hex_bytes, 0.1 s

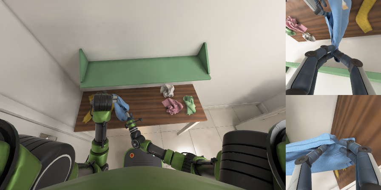R -116 803 322, -29 42 86, 33 89 -32, 29, tips 0 -24 145, 12 22 147, -12 22 147. L -188 608 353, 25 82 52, -95 11 29, 0, tips 0 6 146, 12 -4 146, -12 -6 147. Base. Camera 1751, 0 85 52, 100 0 0

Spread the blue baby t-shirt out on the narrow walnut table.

800800800800800800C5C800800800800800800800800800800800800800800800FFF800800800800800800800800800800800800
